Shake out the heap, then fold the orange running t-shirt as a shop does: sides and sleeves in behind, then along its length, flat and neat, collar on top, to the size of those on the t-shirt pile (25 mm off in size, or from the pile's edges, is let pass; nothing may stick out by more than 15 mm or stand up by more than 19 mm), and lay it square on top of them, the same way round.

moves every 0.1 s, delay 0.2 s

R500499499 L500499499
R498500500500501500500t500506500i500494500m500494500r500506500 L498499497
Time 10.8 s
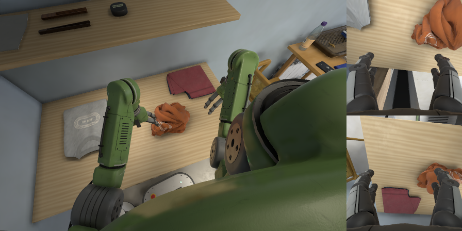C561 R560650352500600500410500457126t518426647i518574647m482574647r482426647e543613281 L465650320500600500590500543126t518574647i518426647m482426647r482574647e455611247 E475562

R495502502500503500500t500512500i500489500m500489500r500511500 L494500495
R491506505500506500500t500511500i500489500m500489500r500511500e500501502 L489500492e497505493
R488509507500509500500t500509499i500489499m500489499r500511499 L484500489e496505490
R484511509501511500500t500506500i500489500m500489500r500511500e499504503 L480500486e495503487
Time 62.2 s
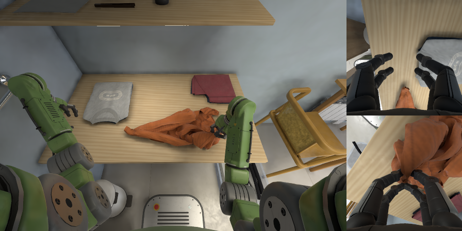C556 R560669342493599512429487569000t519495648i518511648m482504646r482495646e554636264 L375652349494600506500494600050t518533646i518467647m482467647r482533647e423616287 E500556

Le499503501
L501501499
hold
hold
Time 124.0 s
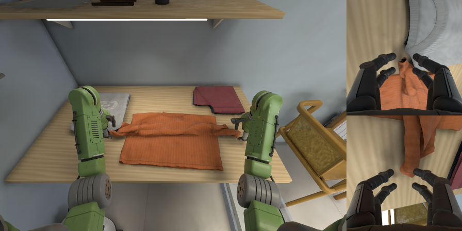C546 R589648368504598521500479598045t518469647i518530647m482528647r482472647e565620289 L421642367496598521500479598039t518528647i518472647m482469647r482529646e441617288 E500546

Ri500499500
hold
hold
R502493499 L498493499
R504486499500500501500 L496486499499499499500
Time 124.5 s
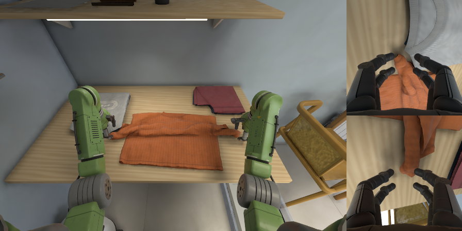C546 R589648368504598521500479598042t518471647i518529647m482529647r482471647e565620288 L421642367496598521500479598041t518529646i518471647m482471647r482529647e441617288 E500546

R507477499499501501500 L493477499
R508472499498501501500 L493471499499499499500
R507469499498501501500 L493469499498498499500
R505470499498502501500 L495472499498498499500
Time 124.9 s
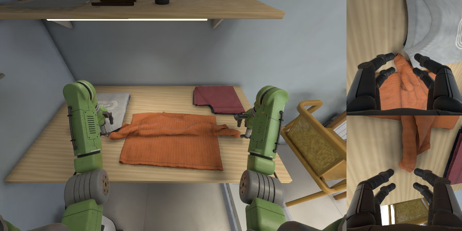C546 R591640368503598519501481598042t518471647i518529647m482529647r482471647e567614291 L419634367497598520498480598041t518529646i518471647m482471647r482529647e440611290 E500546

R502478500498504501500 L498482500498497499500
R499486500499505501500 L501491502498495499500
R494492502499506501500 L505497504498493499500
R491494504498507501500 L508499505498492499500
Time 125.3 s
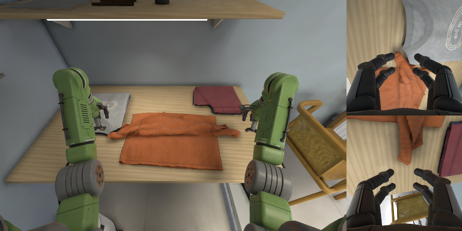C546 R592630368502599517506483598042t518471647i518529647m482529647r482471647e568606294 L418626368497599516493483598041t518529646i518471647m482471647r482529647e439602293 E500546

R487494506498507501500 L512500506498492498500
R484495508498507501500 L516499508499492498500
R479495510499507502500 L521500510499493499500
R476495512499507502500 L524499512499493499500
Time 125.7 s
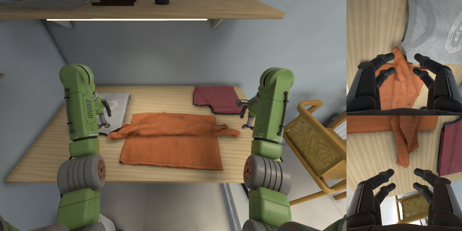C546 R587628371503599513516486598042t518471647i518529647m482529647r482471647e566603297 L423626371498599513481486597041t518529646i518471647m482471647r482529647e440601296 E500546

R472496514498507502500 L528499514498492498500
R468496516498507501500 L532499515498492498500
R464497517499507501500 L535499517499492499500
R461497518499507501500 L539499518499492498500
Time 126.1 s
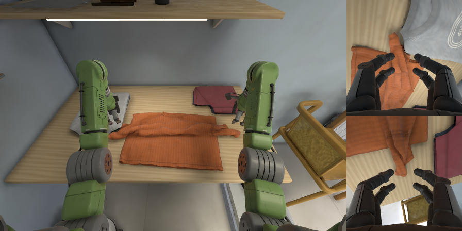C546 R575627377502599511527489596042t518471647i518529647m482529647r482471647e562600303 L434626377498599510470490595041t518529646i518471647m482471647r482529647e445599302 E500546

R457497520499507502500 L543499519499492498500
R454498521499507502500 L546499520499493498500
R455498519499506502500 L544499520499494499500
R460498517500505501500 L540498518500494499500
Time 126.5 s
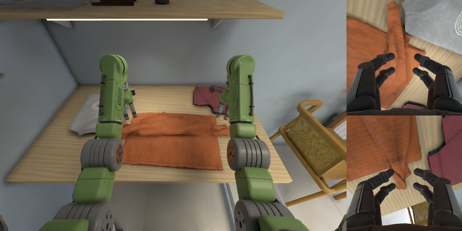C546 R557626386501600508537492593042t518471647i518529647m482529647r482471647e554597311 L452626385499600508459493591041t518529646i518471647m482471647r482529647e453597311 E500546

R468498513500504501500 L532498513500495499500
R477498508500503501500 L523498508500497499500
R488498503 L512498503
hold
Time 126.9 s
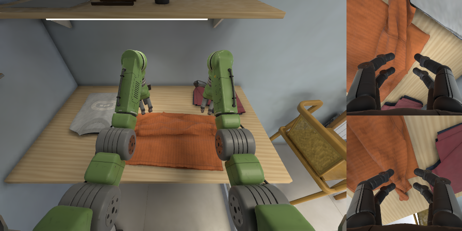C546 R543626392500600506543494590042t518471647i518529647m482529647r482471647e547595317 L466626392499600506453494588041t518529646i518471647m482471647r482529647e460595317 E500546

L500499498501500499500
R500499498
hold
hold
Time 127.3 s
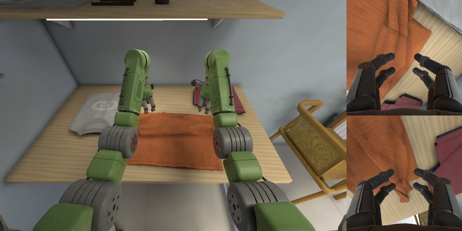C546 R542626392500600507543494590042t518471647i518529647m482529647r482471647e547596318 L467626392500600507453494588041t518529646i518471647m482471647r482529647e460595318 E500546

R500501499 L500501499
R500504500 L501503500
R501506501 L502506501499500500500
R501508503499500500500e501501505 L503509502e501500504
R501511504e501500505 L503511503e502499503
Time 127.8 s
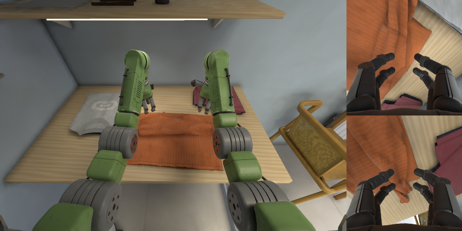C546 R542627393500600507543494590042t518471647i518529647m482529647r482471647e547597318 L468627393500600507453494588041t518529646i518471647m482471647r482529647e460596318 E500546

R501513505499501500500 L503512503499500500500e502497502
R502513505 L504513503
R502513505 L504513504
R501511504500500500500 L504511504500500500500
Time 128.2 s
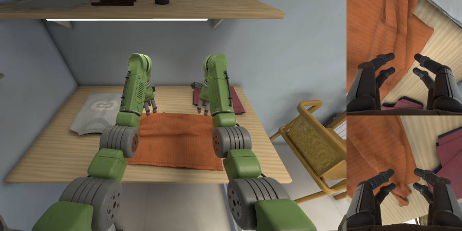C546 R543632395500600505544496590042t518471647i518529647m482529647r482471647e547597320 L469632395500600505453496588041t518529646i518471647m482471647r482529647e461595319 E500546

R501509503499500500500 L503509502499500500500
R501507502 L502507501
R501505501 L501505500
hold
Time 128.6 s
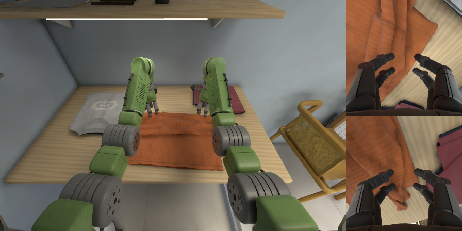C546 R543637398500600504544497590042t518471647i518529647m482529647r482471647e547598321 L471637396500600503453497588041t518529646i518471647m482471647r482529647e462596320 E500546

hold
hold
hold
R499500495t500502499i500497499m500497499r500503499 L499500496t500498500i500503500m500503500r500497500
R499500492t500509498i500488497m500487497r500512497 L499501493500499500500t500491498i500514497m500514497r500486497
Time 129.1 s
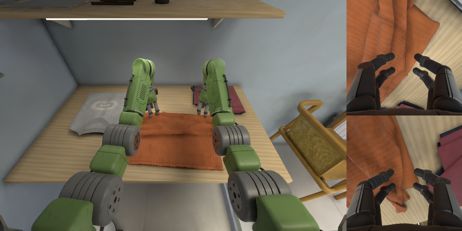C546 R544638398500600504544497590042t518471647i518529647m482529647r482471647e547598321 L471638397500600503453497588041t518529646i518471647m482471647r482529647e462596320 E500546

R499501488499501500500t500502499i500497499m500496499r500503499 L498502489t500498499i500504499m500504499r500496499
R499502486t500509498i500488497m500488497r500512497 L498502486499499500500t500490498i500514496m500515496r500485496
R499505484498501500500t500497501i500504502m500505502r500495502 L498505485498499501500t500503502i500494502m500494502r500506502
R499506484r500495502 L498506485m500494502r500506502
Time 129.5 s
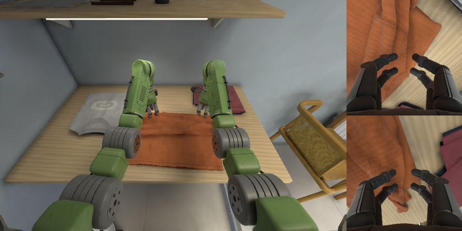C546 R543639395500600503545497589031t518476645i518522645m482521645r482478645e547601319 L470639394500600503452497588028t518524645i518479645m482479645r482521645e461599318 E500546

R499508486498501500500i500507502m500508502 L498508487499499500500
R499508489 L498508489499498500500
R499508492499501500500 L499509492t500501500
R500510495499501500500 L499510495499499500500
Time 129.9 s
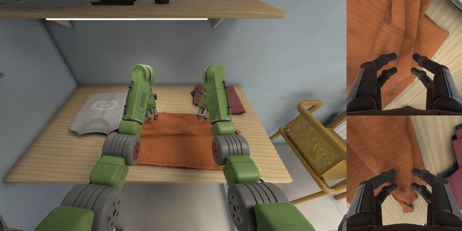C546 R543642390500600501546499589036t518474646i518525647m482525647r482474647e547605315 L470642389500600502450498587035t518526647i518475647m482475647r482525647e461603314 E500546

R500511498 L499511498
R500512498 L500512499499500500500
R500511498 L500512499
R500511499 L500511499
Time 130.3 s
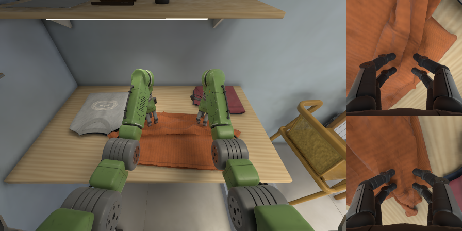C546 R543647388500600500546500589037t518474646i518526647m482526647r482474647e547608314 L469647388500600500449499586036t518526647i518474647m482474647r482526647e461606313 E500546

R500509499 L500508498
R500505499 L500505498
R500502498 L500503498
hold
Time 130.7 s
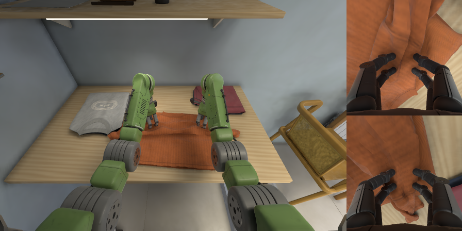C546 R543652388500600500546500589037t518474646i518526647m482527647r482474647e547611314 L470651387500600500449500586036t518526647i518474647m482474647r482526647e461608313 E500546

hold
hold
Rt500504500i500495500m500495500r500505500 Lt500494500i500506500m500506500r500495500
hold
Rt500504500i500495500m500495500r500505500 Lt500494500i500506500r500495500
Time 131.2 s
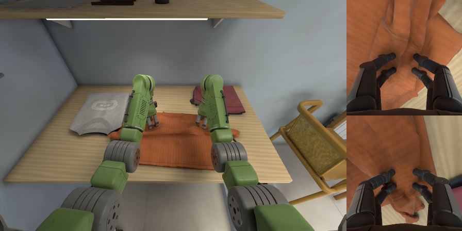C546 R543652388500600500546500589036t518474646i518526647m482526647r482474647e547611314 L470652387500600500449500586034t518525647i518475647m482475647r482525647e461609313 E500546

Rt500504500i500495500m500495500r500505500 Lt500494500i500506500m500506500r500494500
Rt500504500i500495500m500495500r500505500 Lt500494500i500506500m500506500r500495500
Rt500504500i500495500m500495500r500505500 Lt500494500i500506500m500506500r500494500
Rt500504500i500495500m500495500r500505500 Lt500494500i500506500m500506500r500494500
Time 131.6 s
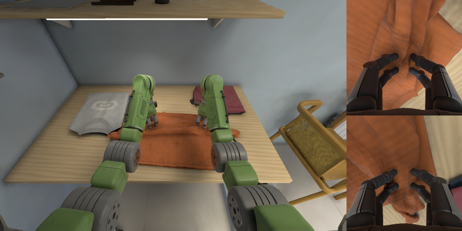C546 R543652388500600500546500589024t518480646i518519647m482520647r482480647e547611314 L470652387500600500449500586019t518517647i518482647m482482647r482519647e461609313 E500546

Rt500504500i500495500m500495500r500505500 Lt500494500i500506500m500506500r500494500
Rt500505500i500495500m500495500r500505500 Lt500494500i500507500m500506500r500494500
Rt500505500i500495500m500494500r500505500 Lt500494499i500507499m500506499r500494499
Rt500505500i500495500m500494500r500505500 Lt500494499i500507499m500506499r500494499
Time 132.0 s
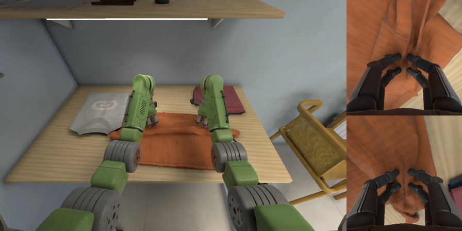C546 R543652388500600500546500589014t518484646i518514647m482514647r482486647e547611314 L470652387500600500449500586006t518510647i518488647m482488647r482512647e461609313 E500546

Rt500505500i500495500m500494500r500506500 Lt500494500i500507499m500506500r500494500
Rt500505500i500495500m500494500r500506500 Li500507499m500505500
Rt500505500i500494500m500494500r500506500 Lt500498499i500503499m500506500r500494500
Rt500505500i500494500m500492499r500507499 Li500503498m500508499r500492499
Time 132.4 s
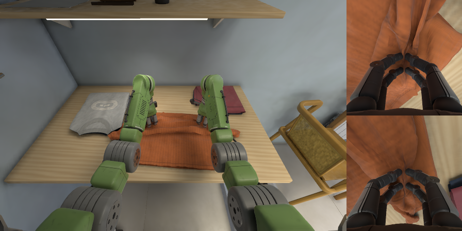C546 R543652388500600500546500589004t518490647i518509647m482509648r482490647e547611314 L470652388500600500449500586001t518507648i518490649m482492648r482509648e461609313 E500546

Rt500506499i500493499m500491498r500508498 Lt500494498i500507498m500505498r500494498
Rt500507499i500492499m500495498r500505498 Lt500481491i500525487m500524486r500476486
Rt500509496i500486494m500485493r500515494 Lt500469481i500541472m500540470r500460470
Rt500523487i500467479m500466479r500534480 Lt500462472i500551457m500549457r500451457
Rt500534476i500453461m500452461r500548462
Rt500537473i500450456m500448455r500551456
Ri500450456 Lr500452459
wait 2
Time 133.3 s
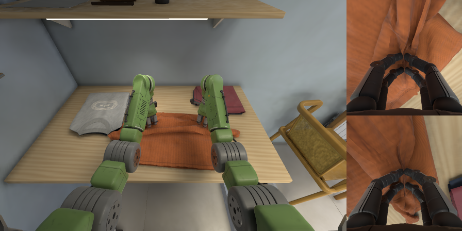C546 R543652388500600500546500589000t518493647i518507648m482508648r482492648e547611314 L470652388500600500449500586000t518505648i518490648m482493648r482507648e461608313 E500546

R500498499 L499498500
R500495500 L499495501
R500492501 L500492501
R500489502 L500490501
R500487503 L500488502
R500486503 L500486503
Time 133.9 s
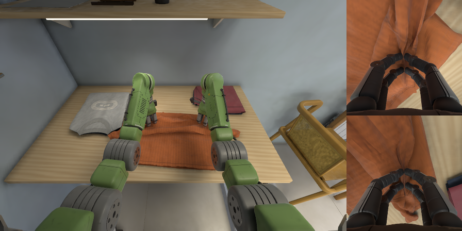C546 R543649389500600500546500589000t518493647i518507648m482508648r482492648e547609315 L469649388500600500449500586000t518505648i518490648m482493648r482507648e461607314 E500546

R500485503 L500485503
R500485502 L500485503
R500485503 L499485503
R500485503 L500485503
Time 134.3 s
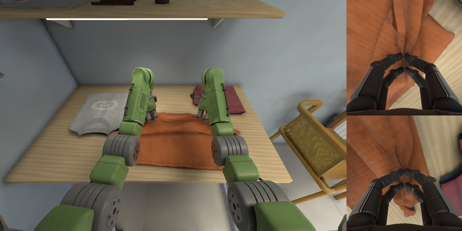C546 R543644391500600500546500589000t518493647i518507648m482508648r482492648e547605317 L470644390500600500449500586000t518505648i518490648m482493648r482507648e461602316 E500546

R500487502 L500487502
R500488502 L500488502
R500491501 L499491501
R500493500 L500494500
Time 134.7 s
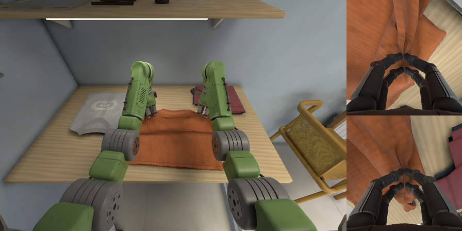C546 R543639393500600500546500589000t518493647i518507648m482508648r482492648e547600319 L470639392500600500449500586000t518505648i518490648m482493648r482507648e461598318 E500546

L500497499
hold
hold
hold
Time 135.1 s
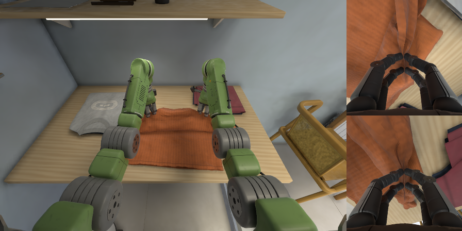C546 R543637393500600500546500589000t518493647i518507648m482508648r482492648e547599320 L470637392500600500449500586000t518505648i518490648m482493648r482507648e461596319 E500546

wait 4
R500498500 L499497500501500500500
R499496501502500500500 L497496501502500500500
R497495503503500499500 L496495503503501500500
R496494504504500499500 L495495505504501500500
R495492506505500500500 L494493507505501500500
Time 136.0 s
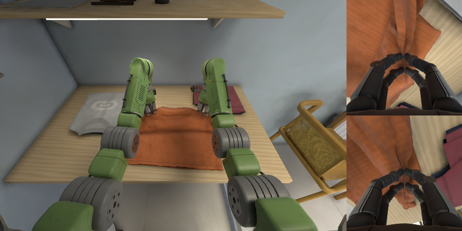C546 R542636394500600502546498589000t518493647i518507648m482508648r482492648e546599320 L469636394500600502450498586000t518505648i518490648m482493648r482507648e461597318 E500546

R495492507506500500500 L493492508506501500500
R495492508506500500500 L493491509506501500500
R496492508506500500500 L493494508505501500500
R496493507505500500500 L494493507505501500500
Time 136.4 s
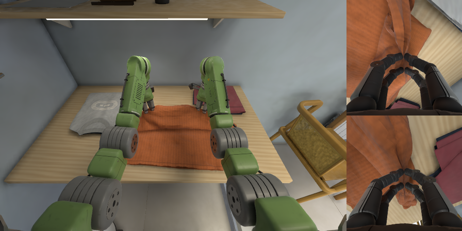C546 R540633398500600510546491588000t518493647i518507648m482508648r482492648e545600320 L466633398500599510451491587000t518505647i518490648m482493648r482507647e459597319 E500546

R496494506505500500500 L495493506505501501500
R497495504504501500500 L496495504504501501500r500454461
R498496502 L498499501
R499497500501500500500 L498496501502500500500
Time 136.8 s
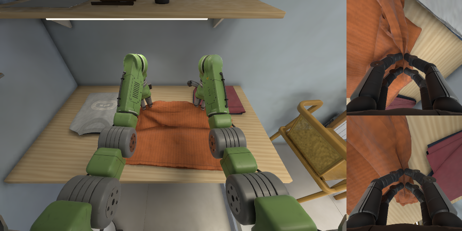C546 R538631401500599516547486587000t518493647i518507648m482508649r482492648e544600320 L464631401500599516452486587000t518505647i518490648m482492648r482506646e458598319 E500546

R500498499
hold
hold
hold
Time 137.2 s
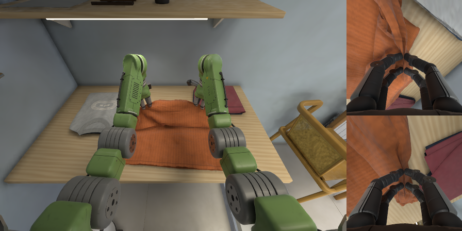C546 R538631402500599517546485587000t518493647i518507648m482508649r482492648e544600321 L463631402500598518452484587000t518505647i518490648m482492648r482506646e458598319 E500546

B501500500
B506500500
B515501500
B524502500
B532503500
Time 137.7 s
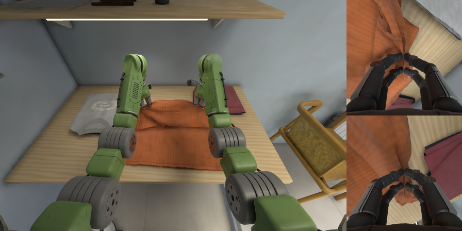C545 R538630403500598517546484587000t518493647i518507648m482508649r482492648e544600322 L463630403500598518452484586000t518505647i518490648m482492648r482506646e458598321 E500546

B539503500
B544503501
B547503501
B548504500
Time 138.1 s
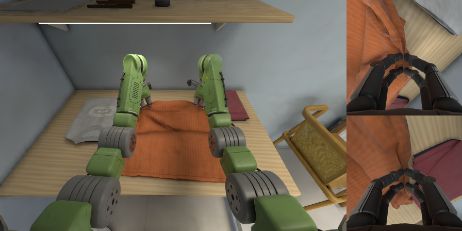C546 R538631402500599517546485587000t518493647i518507648m482508649r482492648e544599321 L463631402500598518452485587000t518505647i518490648m482492648r482506646e458598319 E500546

B547504500
B544503500
B539503501
B533503500
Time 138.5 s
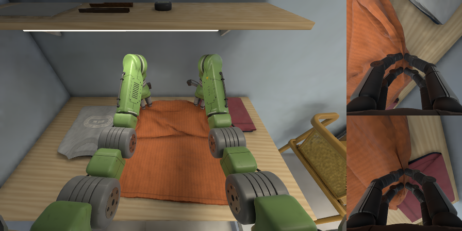C546 R538631402500599517547485587000t518493647i518507648m482508649r482492648e545600320 L464631402500598518452485587000t518505647i518490648m482492648r482506646e458598319 E500546

B525502500
B516501500
B507500500
R501497496501500500500
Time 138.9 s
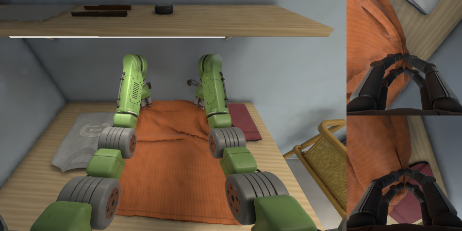C546 R538631401500599517547485587000t518493647i518507648m482508649r482492648e545600319 L464631401500598517452485587000t518505647i518490648m482492648r482506646e458598317 E500546

hold
L500499498
hold
hold
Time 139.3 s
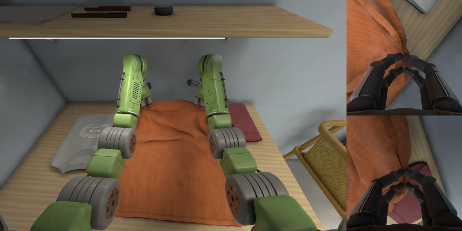C546 R538630402500598518546484587000t518493647i518507648m482508649r482492648e544600321 L463630402500598518452484587000t518505647i518490648m482492648r482506646e458598320 E500546

hold
hold
hold
hold
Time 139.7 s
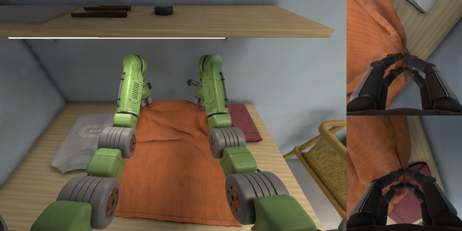C546 R538631402500598517546485587000t518493647i518507648m482508649r482492648e544600320 L463631402500598518452485587000t518505647i518490648m482492648r482506646e458598319 E500546

E500506
E500521
E500535
E500536
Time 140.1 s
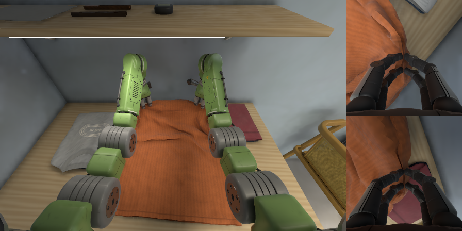C547 R538630402500598517546485587000t518493647i518507648m482508649r482492648e544600321 L464630402500598518452484587000t518505647i518490648m482492648r482506646e458598319 E500547

hold
hold
hold
hold
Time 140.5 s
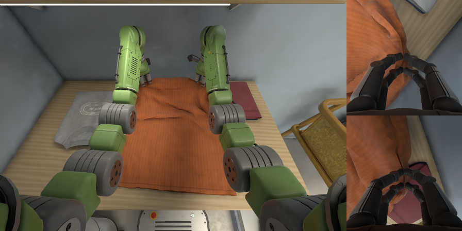C554 R538629404500598517547485587000t518493647i518507648m482508649r482492648e544598322 L464629404500598518452484587000t518505647i518490648m482492648r482506646e458596321 E500554

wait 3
R500499502 L499499502
R499499505501499500500 L499499506501500500500
R498499509502498500500 L498499510502501500500
R498499512503498499500 L498499513503501500500
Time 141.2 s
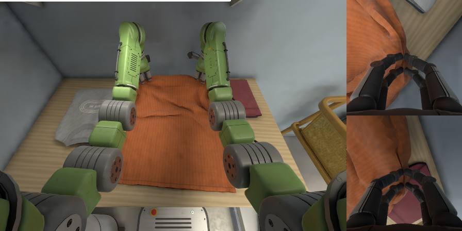C554 R538629406500598518546484587000t518493647i518507648m482508649r482492648e544597323 L463629405500598518452484587000t518505647i518490648m482492648r482506646e458595322 E500554

R497500514503498499500 L497500516503501501500
R497500515504498499500 L497500516503501501500
R497500515504497500500 L497500516504502500500
R497500513504497500500 L497501514504502500500
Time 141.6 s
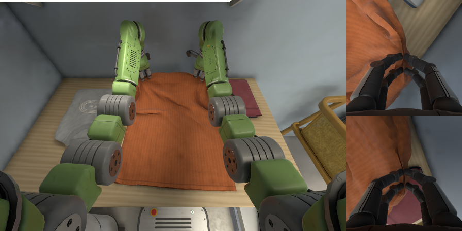C554 R537629412501598521543480588000t518493647i518507648m482508649r482492648e544593325 L463629412500598521454481587000t518505647i518490648m482492648r482506646e458591325 E500554

R498501511504497499500 L497501512504501500500
R498502510504497499500 L497501511504501501500
R498501508504497499500 L497501509504501501500
R498502507504497499500 L498502507504501500500
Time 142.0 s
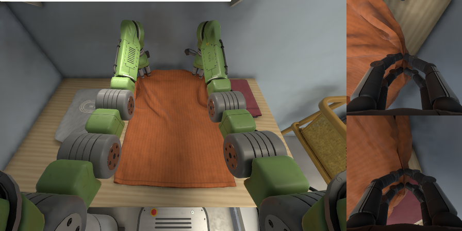C554 R536630418500597526539476589000t518493647i518507648m482508649r482492648e543590327 L461630419500597526456476587000t518505647i518490648m482492648r482506646e457588327 E500554

R499502505504497499500 L498502506504502500500
R499502503504497500500 L498503504504502501500
R499503501504498500500 L498503502504501501500
R500503500503498499500 L499503500504501500500
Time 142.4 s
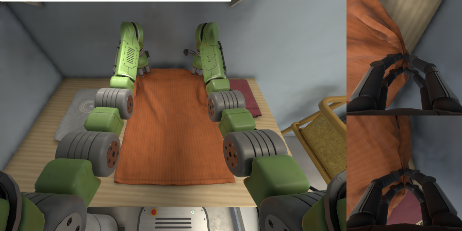C554 R535631421500595531535471589000t518493647i518507648m482508649r482492648e543591327 L460631422500595531458472586000t518505647i518490648m482492648r482506646e457589327 E500554

R500505498502498499500 L499504498502501500500
R499506497 L499507496
R499509495499500500500 L499509495499500500500
R500511494498500500500 L499511494e499509500
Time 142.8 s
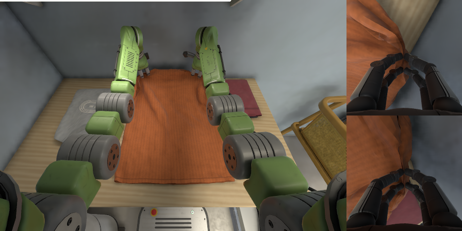C554 R535633421500594534532468589000t518493647i518507648m482508649r482492648e543595325 L460634422500594534459469586000t518505647i518490648m482492648r482506646e456592326 E500554

R500511493 L499513493499500500500
R500512492499500500500 L499513492498500500500
R500509492498500500500 L499510492498500500500
R501510491497500500500 L500511491498500500500
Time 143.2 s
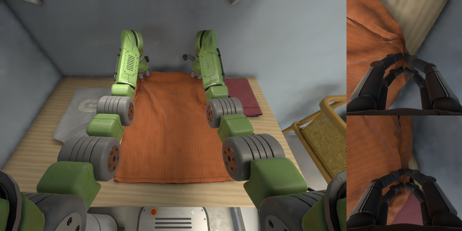C554 R534637419500595532532470590000t518493647i518507648m482508649r482492648e543597324 L460637420500595532459471587000t518505647i518490648m482492648r482506646e456595325 E500554

R501509492497501500500 L500510491497500501500
R500509492497501500500 L500509491497500501500
R500508492497501500500 L500508492497500500500
R501506492497500500500 L500507492497500500500
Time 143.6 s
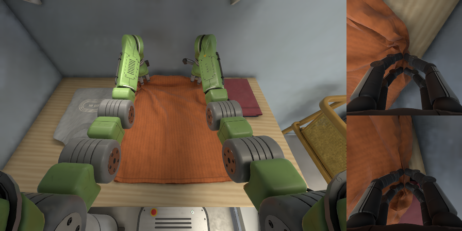C554 R534641416500596528533474591000t518493647i518507648m482508649r482492648e543599324 L459642417500596528459474588000t518505647i518490648m482492648r482506646e456597324 E500554

R501504493498500500500 L500505494497500500500
R500503494 L500503495
R500502496499500500500 L500500497
hold
